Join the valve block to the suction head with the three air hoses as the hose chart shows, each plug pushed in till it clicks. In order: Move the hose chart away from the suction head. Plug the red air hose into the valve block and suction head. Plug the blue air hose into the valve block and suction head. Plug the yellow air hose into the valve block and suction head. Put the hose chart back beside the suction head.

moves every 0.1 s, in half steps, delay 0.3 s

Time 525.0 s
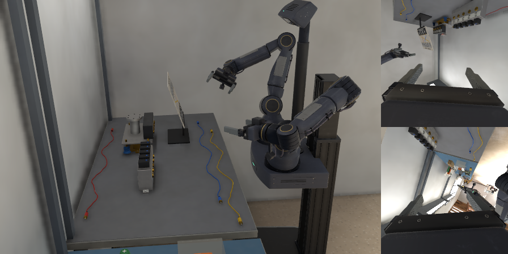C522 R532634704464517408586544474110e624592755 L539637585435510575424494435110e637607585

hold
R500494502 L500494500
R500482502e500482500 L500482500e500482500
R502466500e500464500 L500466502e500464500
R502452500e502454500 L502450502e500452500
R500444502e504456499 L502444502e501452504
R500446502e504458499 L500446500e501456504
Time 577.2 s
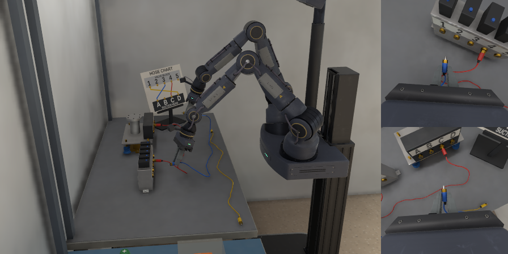C522 R489674715463592514527496596012e573571710 L478698627462592487466499594012e558591640

R440540486496478500500 L482514520500518500500
R452536490498484500500 L484516514500514500500
R464530492498490500500 L486518510500510502500
R474528492500492500500 L488520506500506502500
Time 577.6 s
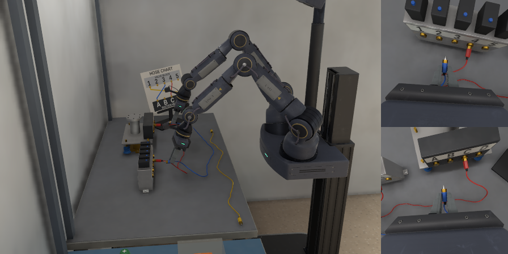C522 R472684711463593503505499600012e556581715 L473699633461592494484500599012e555593637

R484520496 L492518502
R492514498 L496512500500502500500
L500508500
hold
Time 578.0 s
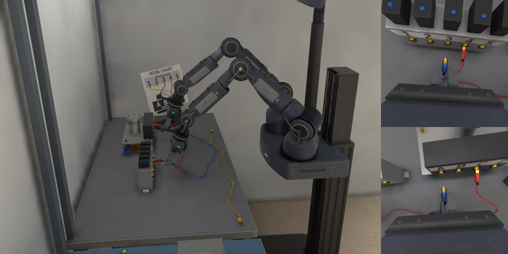C522 R463692709464593498496500600012e547590717 L470704636460591497492500600012e551596636

hold
R502498500
hold
hold
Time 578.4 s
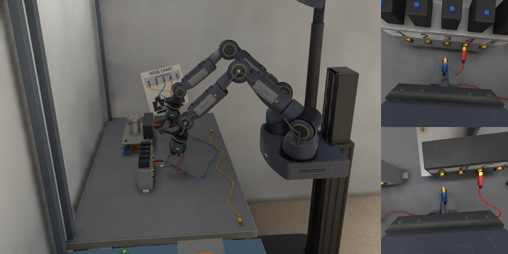C522 R462694709464593498495500600012e546591717 L469706636460592497493500600012e550598635

L502496498
hold
L502496500
hold
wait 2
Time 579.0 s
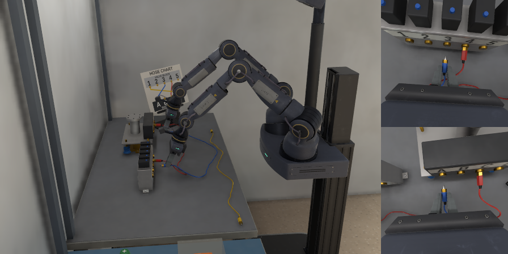C522 R462694709464593499495500600012e546591717 L469705636460592497493500600012e550598635

R494496498498498500500 L490496498502500494500
R486496498498496500500 L480492496502500490500
R478498498500496498500 L474494496
R478498498 L476498498
R480498498 L480498498
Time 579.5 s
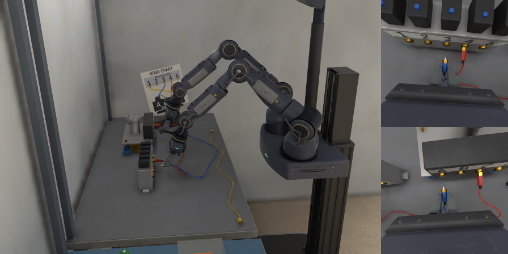C522 R461693709464593497494500600012e545592718 L467705636462593497493500600012e548599634

R484496498 L484498496
R486496498 L484496498
R484496498500500502500 L482498496
R480496498 L480498496
